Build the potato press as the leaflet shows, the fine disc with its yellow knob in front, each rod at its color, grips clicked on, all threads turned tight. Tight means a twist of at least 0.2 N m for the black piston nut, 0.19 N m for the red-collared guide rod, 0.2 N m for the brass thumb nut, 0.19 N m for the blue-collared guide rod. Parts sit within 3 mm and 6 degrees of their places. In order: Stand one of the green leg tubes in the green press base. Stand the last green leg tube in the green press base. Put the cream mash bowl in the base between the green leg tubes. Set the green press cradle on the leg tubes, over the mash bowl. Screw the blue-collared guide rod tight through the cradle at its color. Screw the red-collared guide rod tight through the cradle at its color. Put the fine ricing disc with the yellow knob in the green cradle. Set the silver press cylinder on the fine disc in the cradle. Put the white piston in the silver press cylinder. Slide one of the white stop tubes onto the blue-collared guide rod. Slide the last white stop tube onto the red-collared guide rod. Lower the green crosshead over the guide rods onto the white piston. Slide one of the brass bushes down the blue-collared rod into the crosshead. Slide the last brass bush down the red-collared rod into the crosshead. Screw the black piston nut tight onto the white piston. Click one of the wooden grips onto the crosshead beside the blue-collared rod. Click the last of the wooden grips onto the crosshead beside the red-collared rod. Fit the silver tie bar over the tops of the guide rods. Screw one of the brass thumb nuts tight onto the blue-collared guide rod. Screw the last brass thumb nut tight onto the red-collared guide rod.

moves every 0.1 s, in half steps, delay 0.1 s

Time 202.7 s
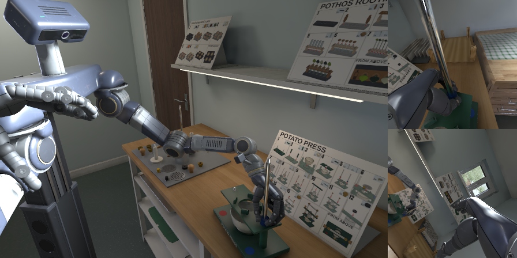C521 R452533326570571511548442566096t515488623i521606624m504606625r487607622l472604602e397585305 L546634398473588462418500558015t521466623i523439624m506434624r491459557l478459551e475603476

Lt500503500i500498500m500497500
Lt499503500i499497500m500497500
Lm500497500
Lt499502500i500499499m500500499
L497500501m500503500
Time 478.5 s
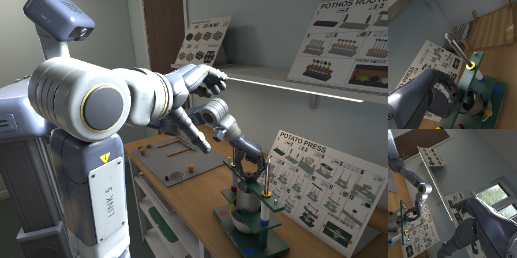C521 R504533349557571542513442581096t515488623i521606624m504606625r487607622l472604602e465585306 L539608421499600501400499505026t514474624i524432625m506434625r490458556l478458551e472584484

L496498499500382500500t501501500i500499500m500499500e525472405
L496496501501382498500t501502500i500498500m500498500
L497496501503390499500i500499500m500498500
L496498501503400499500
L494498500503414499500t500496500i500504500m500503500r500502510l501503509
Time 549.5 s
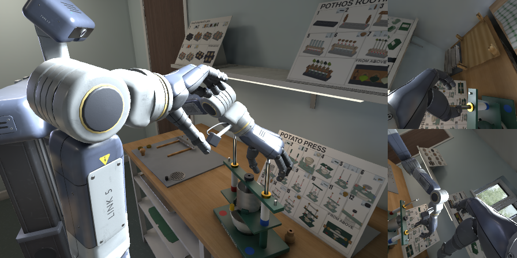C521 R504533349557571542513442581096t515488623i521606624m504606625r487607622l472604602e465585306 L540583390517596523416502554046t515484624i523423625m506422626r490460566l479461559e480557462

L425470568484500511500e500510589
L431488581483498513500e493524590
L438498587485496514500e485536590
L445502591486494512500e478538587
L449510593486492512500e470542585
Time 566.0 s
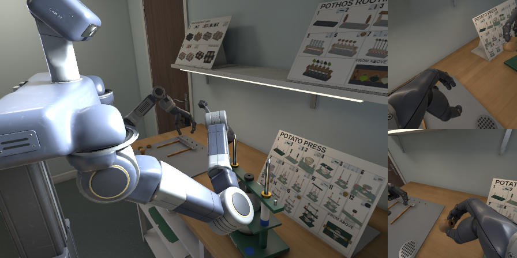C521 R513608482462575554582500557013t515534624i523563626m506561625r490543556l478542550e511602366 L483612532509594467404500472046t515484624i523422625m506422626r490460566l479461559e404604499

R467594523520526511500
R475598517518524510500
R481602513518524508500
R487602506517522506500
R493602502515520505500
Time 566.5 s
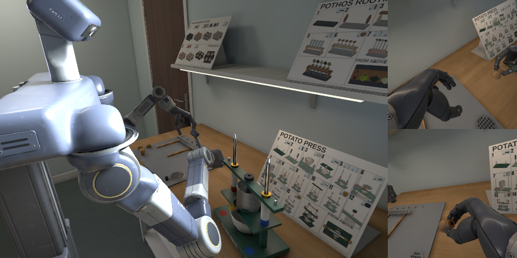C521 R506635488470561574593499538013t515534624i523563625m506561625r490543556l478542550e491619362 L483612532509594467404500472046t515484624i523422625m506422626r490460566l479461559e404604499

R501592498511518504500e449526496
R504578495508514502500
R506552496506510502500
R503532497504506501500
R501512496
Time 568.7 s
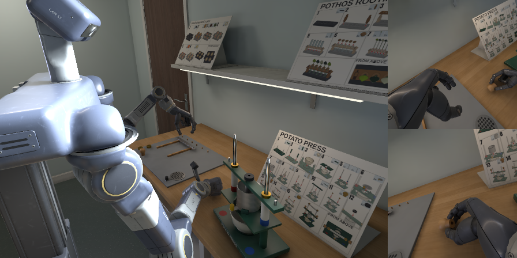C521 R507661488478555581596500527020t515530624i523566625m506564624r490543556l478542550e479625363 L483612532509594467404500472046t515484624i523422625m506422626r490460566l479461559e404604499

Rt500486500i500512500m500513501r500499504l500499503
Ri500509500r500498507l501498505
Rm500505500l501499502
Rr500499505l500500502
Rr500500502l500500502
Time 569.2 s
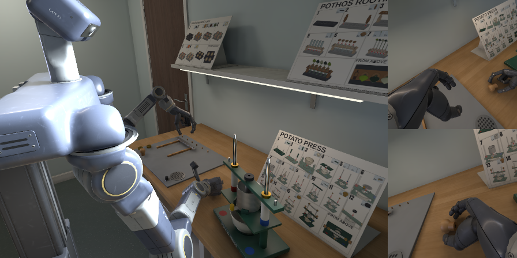C521 R507661488478555581596500527047t515516624i523578625m506578625r490540563l479540555e479625363 L483612532509594467404500472046t515484624i523423625m506422626r490460566l479461559e404604499

R499496496r500500502
R501488492
R502478488l500500502
R504466482
R505456478
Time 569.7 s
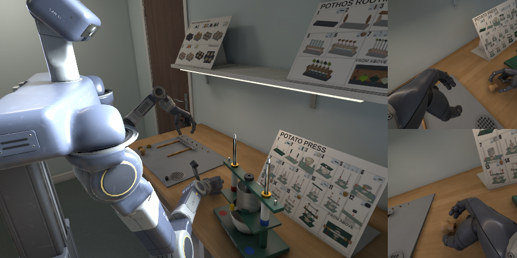C521 R508658487478554581596500526048t515515624i523578625m506578625r490540566l478540558e479625361 L483612532509594467404500472046t515484624i523422625m506422626r490460566l479461559e404604499

R506452477
R503452478e511500480
R502460482l501499501
R502472486
R499486491
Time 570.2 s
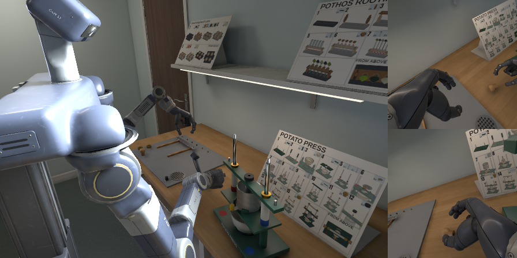C521 R509646481478555581596500526048t515515624i523578625m506578625r490540566l479539560e480626355 L483612531509594467404500472046t515484624i523422625m506422626r490460566l479461559e404605499

hold
R499498497
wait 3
R501498498
R503496497
hold
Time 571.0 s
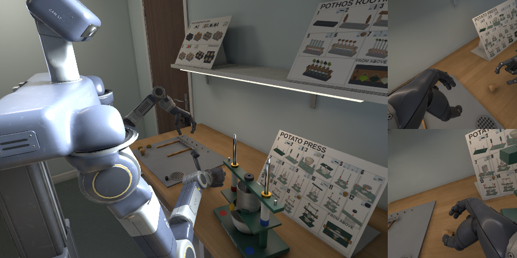C521 R509645481478555581596500527048t515515624i523578625m506578625r490540566l479539560e481626355 L483612531509594467404500472046t515484624i523422625m506422626r490460566l479461559e404605499

hold
hold
R500488500
R500474506499500497500
R505452518496502494500
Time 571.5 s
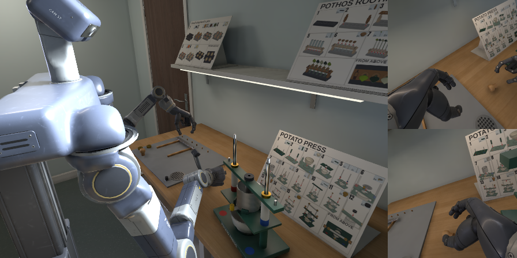C521 R510642482478555581596499526048t515515624i523578625m506578625r490540566l479539560e482625356 L483612531509594467404500472046t515484624i523423625m506422626r490460566l479461559e404605499

R512434529492502493500t500497500i500503500m500503500
R520418534487504489500
R532408531483504486500t500496500i500504500m500504500e567446564
R541404522482504486500t500495500i500505500m500505500e567438558
R548406507480504483500i500503500m500503500e557438550
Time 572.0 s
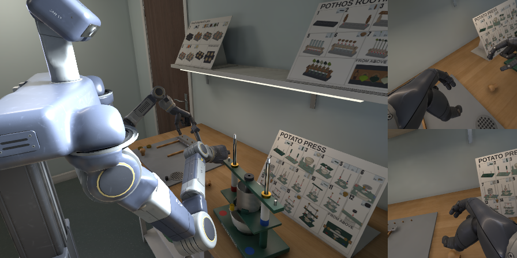C521 R518620490488567573597492524057t515511624i523583626m506583625r490540566l479539560e497613371 L483612532509594467404500472046t515484624i523422625m506422626r490460566l479461559e404604499

R554408490480502483500t500494500i500506500m500506500e551444536
R557414474482500484500t500496500i500503500m500503500e548448520 L499498496
R557420460482500484500t500494500i500506500m500506500e545454504 L503504490498500499500
R559426448482498484500i500503500m500503500e540458492 L508516484494498498500
R556434438483496486500t501494500i500506500m500506500e538466479 L513534473489498496500
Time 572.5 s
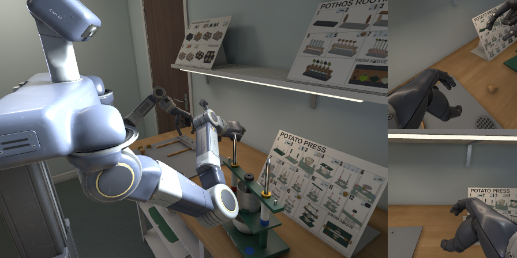C521 R532600484499579561595482525070t514504624i524589626m506589625r490540566l479539560e508602375 L484613531510593466404500472046t515484624i523422625m506422626r490460566l479461559e404605498

R554438431487496487500m500504500e537470470 L520548464485498495500
R550444424487494487500t500495500i500505500m500505500e534476461 L528564454481496494500
R548448419487494487500t500496500i500504500m500504500e529480455 L531574449477494493500
R543452415489494488500t500496500i500504500m500504500e525484449 L533576445475494492500
R539454412491492489500t500496500i500504500m500504500e522486446 L533576445476494490500
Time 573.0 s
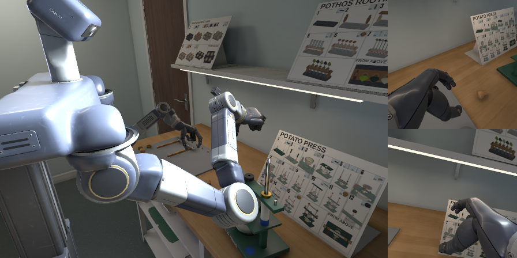C521 R548583461507586550590473533086t515496624i524597626m506597625r490540566l479539560e518594363 L492632518517584448405500468046t515484624i523422625m506422626r490460566l479461559e406616486

R536458409491490489500t500496500i500503500m500504500e519488443 L533578445476494490500
R533460406491490489500t500496500i500503500m500504500e514492439 L530576447475494492500
R530462402492492491500i500502500m500503500e510492438 L528566452480494491500
R526464401492492491500t500497499i500503499m500504500e506492437 L524556459485494493500
R522468400492490491500e502492437 L516538471490496497500
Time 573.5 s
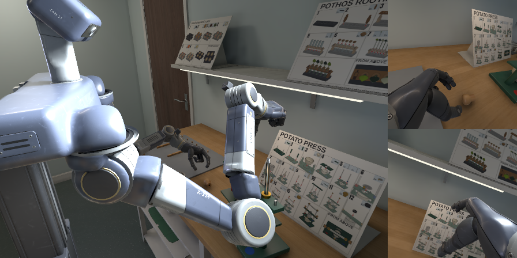C521 R557573437511589544585468542096t515491624i524602625m506602626r490540566l479539560e522592349 L500650505526570434407500463046t515484624i523422625m506422626r490460566l479461559e409623476

R518468401494490492500t500497499i500503499m500503500e496496436 L508522482494498498500
R512470399494490492500 L502510492
R508472397494490492500m500502500
R505474396494490492500
R501476395494490492500
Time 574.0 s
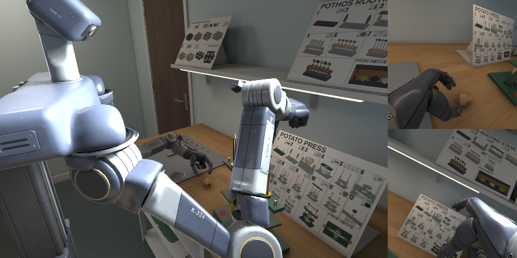C521 R562565406516590540576463553096t515488623i524605625m507606626r490540566l479539560e519592328 L502655502528567431407500462046t515484624i523423625m506422626r490460566l479461559e410624472

R494478395496492492500
R488480395496492492500e476502444
R481482397496492494500e474500445
R475482397496492494500e472502451
R468484399497492495500e468506456
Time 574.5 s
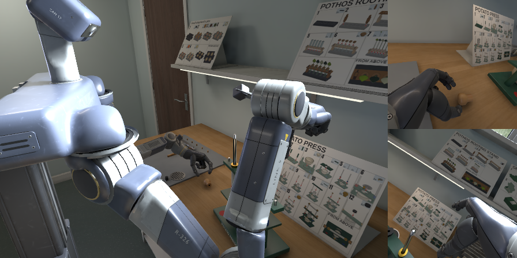C521 R559560380519590538570460559096t515488623i524605624m507606626r490540566l479539560e513592316 L502654501528567432407500462046t515484624i523422625m506422626r490460566l479461559e410624472

R460488403497492495500e466508457
R453492407497494495500
R445494410497496495500e454506453
R443496422497496495500e443498441
R447498438497496497500e439496442
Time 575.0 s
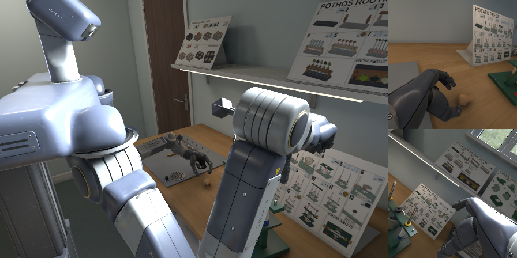C521 R545557352523590537563457564096t515488623i524605624m507606626r490540566l479539560e498595300 L502654501528567432407500462046t515484624i523422625m506422626r490460566l479461559e410624472

R459500459e452496459
R474500477e470498475 L498498499
R488500492e487498489
R496500499500500500500
hold
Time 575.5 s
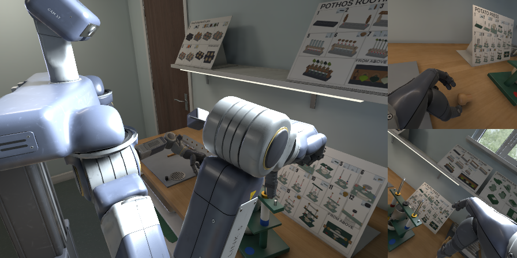C521 R539557346523590537562457566096t515488623i524605624m507606626r490540566l479539560e491594294 L502654501528567432408500462046t515484624i523422625m506422626r490460566l479461559e410624472

hold
hold
hold
R496498501 L498500499
R495498503
hold
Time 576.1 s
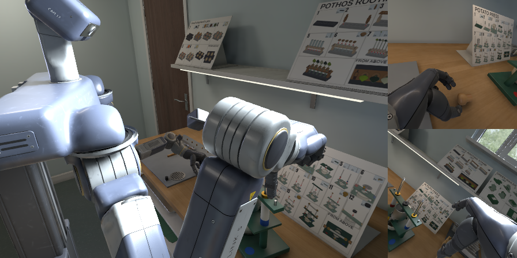C521 R539557346523590537562457565096t515488623i524605624m507606626r490540566l479539560e491594294 L502654501528567432408500462046t515484624i523423625m506422626r490460566l479461559e410624472

hold
hold
L501502498499504497500
L502506492499508497500
L507514485500512500500
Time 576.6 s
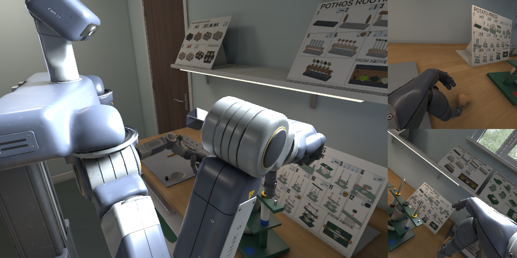C521 R539557346523590537562457565096t515488623i524605624m507606626r490540566l479539560e491594294 L503655500526567430406500465046t515484624i523423625m506422626r490460566l479461559e410623473

L511520478500514500500
L511524474500510500500
L506522475500504500500
L502516480
L502512486
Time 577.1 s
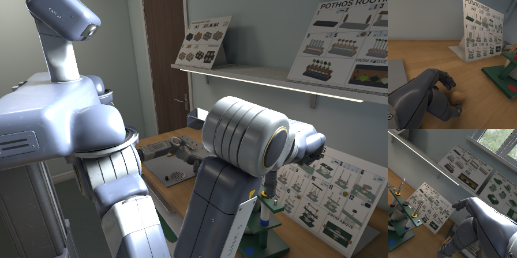C521 R539557346523590537562457565096t515488623i524605624m507606626r490540566l479539560e491594294 L505661494521567428404500472046t515484624i523422625m506422626r490460566l479461559e412623473

hold
hold
hold
Lt500491500i500508500m500509500
Lt500487500i500512500m500513500
Li500512500
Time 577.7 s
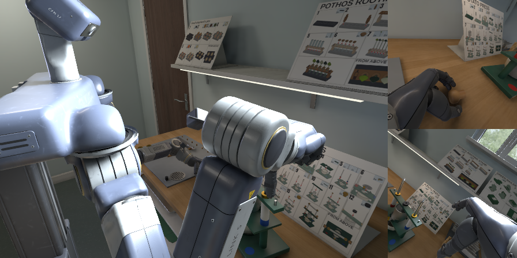C521 R539557346523590537562457565096t515488623i524605624m507606626r490540566l479539560e491594294 L506662494521567429404500472038t515480624i523427625m506427626r490460566l479461559e412624473

Lt501496499i500501500m500502499r500500499
Lt501492498i500501499m500502498r500500497l500500498
Lt501486496i499503498m500505497
L498494499i499505499r500500497l501500497
L498484499t501487497i499507499m500508498r500500497
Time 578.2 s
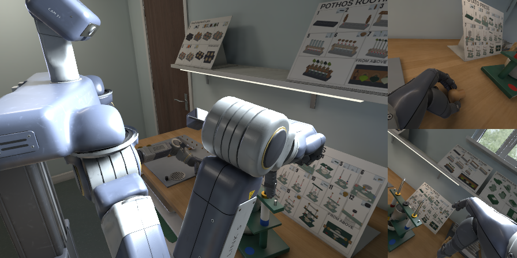C521 R539557346523590537562457565096t515488623i524605624m507606626r490540566l479539560e491594294 L506662494521567429404500472027t515473624i523431625m506431625r490460564l479461558e412624473

L496470499r500500497l501499498
L498456499t500488497r500500497l500500498
L498456499r500500497l500500498
L497464501
L497478501r500499497l500499498
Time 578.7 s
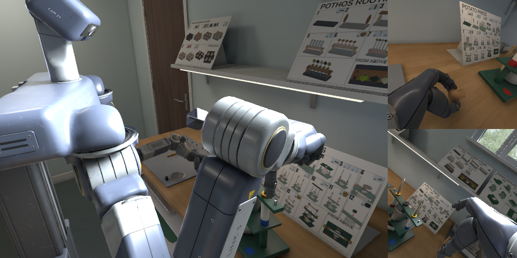C521 R539557346523590537562457565096t515488623i524605624m507606626r490540566l479539560e491594294 L506652493521567429404500472027t515474624i523432625m507432625r490460559l479460554e412624473

L498490499
hold
Lr499499499l500499498
hold
L498494499
L499482497500502500500r500498499
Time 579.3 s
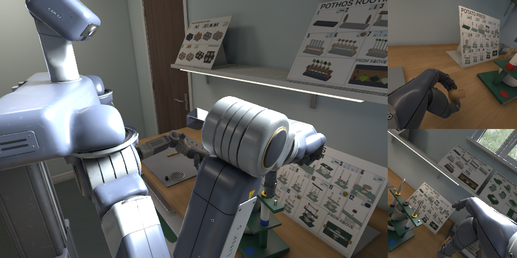C521 R539557346523590537562457565096t515488623i524605624m507606626r490540566l479539560e491594294 L506650493521567429404500472027t515474624i523432625m507432625r490458557l478459551e412623473

L498464493504504501500
L497444482510508501500e495496515
L499426466514514502500e495492522
L500416449520520504500
L501418439523524506500
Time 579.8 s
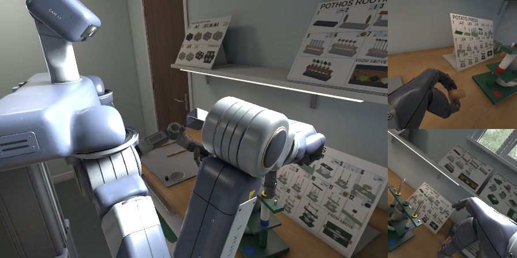C521 R539557346523590537562457565096t515488623i524605624m507606626r490540566l479539560e491594294 L505636488514573433402500480027t515474624i523432625m507432625r490457556l478458551e412622477

L502424435526526504500
L503430432525526502500
L504434430525526502500
L505438428525526500500
L503442425524526497500e543462543
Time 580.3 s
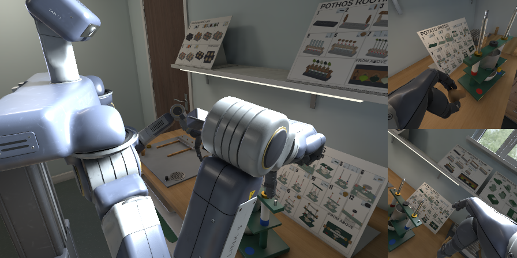C521 R539557346523590537562457565096t515488623i524605624m507606626r490540566l479539560e491594294 L506619472499587450400499502027t515474624i523432625m507432625r490457556l478458551e417617486

L505444422524524497500
L506446418524524497500
L509448415525526495500
L512450411525524494500
L514454406526522492500
